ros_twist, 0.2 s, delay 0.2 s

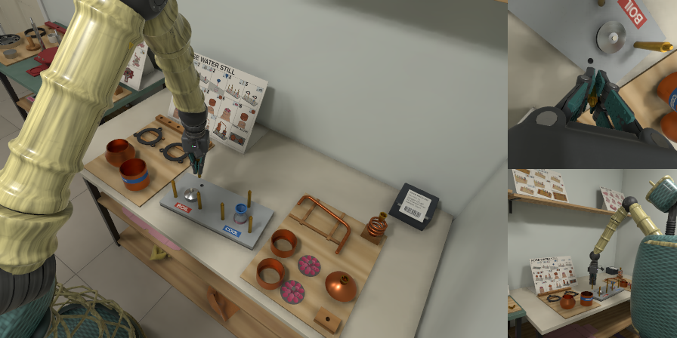R 656 -200 99, 0 1 -100, -41 91 1, 4. Base. Camera 30 -694 913, 63 28 -72, 46 -89 5

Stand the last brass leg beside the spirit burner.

twist: {linear: {x: -0.024, y: -0.029, z: -0.020}, angular: {x: 0.00, y: 0.00, z: 0.00}}
gripper: {position: 0.000}
cmd_vel: {linear: {x: 0.000, y: 0.000}, angular: {z: 0.00}}
